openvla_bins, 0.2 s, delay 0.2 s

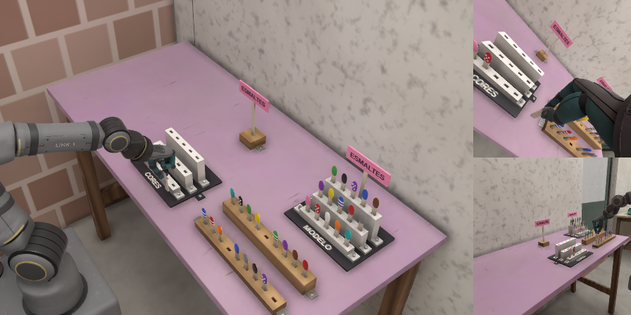R -184 41 1327, 4 74 67, 84 -39 39, 0, tips 13 29 105, 14 43 105, 5 37 54. Base. Camera 1046, 0 -75 -66

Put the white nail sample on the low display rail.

121 116 160 128 129 128 0 128 128 128 128 128 128 128 128 128 128 128 128
